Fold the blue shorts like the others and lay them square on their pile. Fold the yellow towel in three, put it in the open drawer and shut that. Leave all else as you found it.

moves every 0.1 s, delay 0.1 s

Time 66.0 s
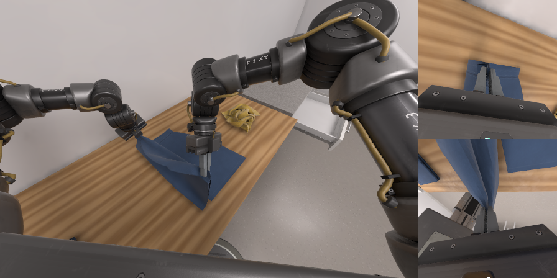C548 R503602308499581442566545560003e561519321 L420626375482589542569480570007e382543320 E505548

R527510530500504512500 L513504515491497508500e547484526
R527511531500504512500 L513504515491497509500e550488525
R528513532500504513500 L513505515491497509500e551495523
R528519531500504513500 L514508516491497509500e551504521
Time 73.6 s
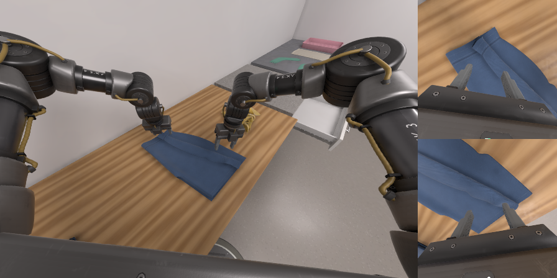C548 R522627353487599497597514520065e579531325 L448626377494594535600503508065e405530331 E505548

R484507489506518494505 L502512493501517498505
R486508490506517494500 L502513494500516499500
R487508490506517495504 L502512496501515499504
R489508491506516495500 L501512497501513499500e484517495
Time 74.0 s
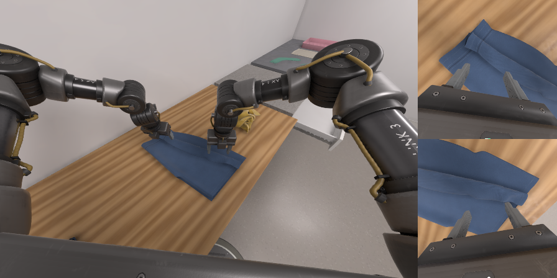C548 R516629349496600507600504498075e570532326 L449630374504593536599501485075e398533329 E505548

R490508492506515496500 L500513497501512498500e483519494
R491511493505514497500 L499514498501511498500e484519494
R493515494505513497500 L499516498501510499500e489517496
R496520494505512497500 L500518499502508499500e493516498
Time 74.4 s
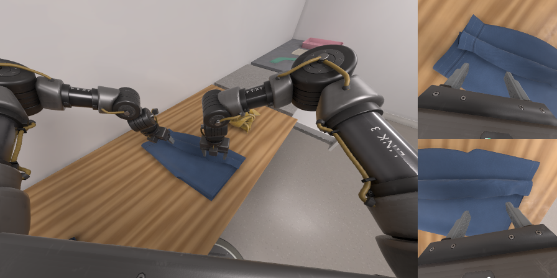C548 R511633346503599514597500478079e562535326 L449635373512593536595500469079e392540327 E505548

R498524494505510498500 L501520499502507499500e494515498
R499525494504509499500 L500520499502506499500
R498524494504508499500 L500519499502505499500
R499523495504508499500 L500518499502504499500
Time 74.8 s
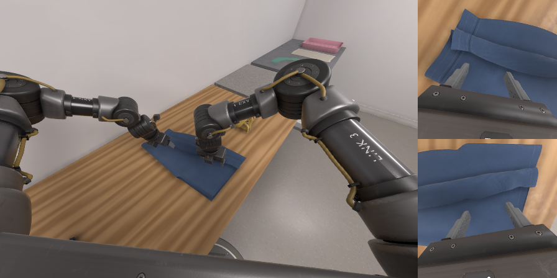C548 R510641343509598520593499464079e555542326 L449643373516592536592500460079e390546326 E505548

R499520496504507499500 L500516499502504499500
R500513497 L500510500
R500505499
L500500500
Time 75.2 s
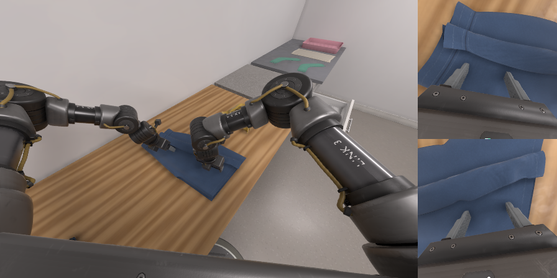C548 R510649342512597523590500455079e551548326 L449649372519591537589500455079e389551325 E505548

hold
hold
hold
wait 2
R501500501
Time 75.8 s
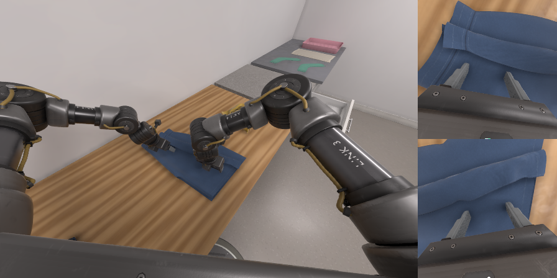C548 R510649342512597523590500456079e551548326 L449649372519591538589500455079e388551325 E505548

hold
hold
hold
R502501505 L503501505
R504503510 L505503511500500501500
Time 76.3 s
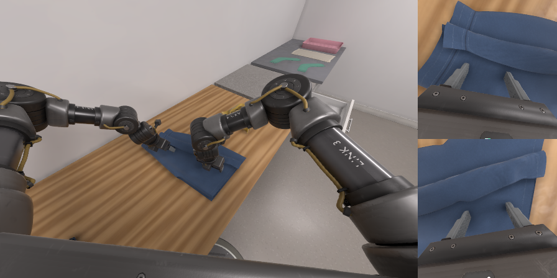C548 R510649342512597523590500456079e552548326 L449649372519591538589500455079e388551325 E505548

R507503514 L507503514
R508502515 L508501514
R508500515 L508500513
R507499515 L507499513
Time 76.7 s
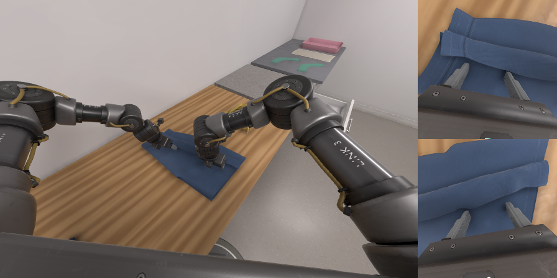C548 R512650346512597523590500456079e553549326 L451650377518591537589500455079e392551327 E505548

R507499515 L506499513
R507498515 L506498513
R507497514 L507497512
R508496515 L506496513
